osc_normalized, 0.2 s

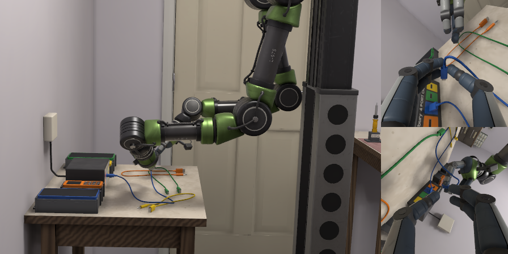R 436 -48 924, 42 87 -27, -38 44 81, 16, tips 0 -17 146, 12 16 147, -12 16 146. L 481 30 918, 13 -95 -28, -65 12 -75, 5, tips 0 12 145, 12 -8 146, -12 -11 147. Base. Camera 393 1881 1347, -4 -98 -17, -100 3 3

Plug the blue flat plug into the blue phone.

[0.000, 0.000, 0.000, 0.000, 0.000, 0.000, 0.75, 0.000, 0.000, 0.000, 0.000, 0.000, 0.000, 0.000, 0.000, 0.000, 0.027, 0.173, -0.022, 0.258, -0.145, -0.074, 1.00, 0.000, 0.000, 0.000, 0.000, 0.000, 0.000, 0.000, 0.000, 0.000, 0.000, 0.000, 0.000]
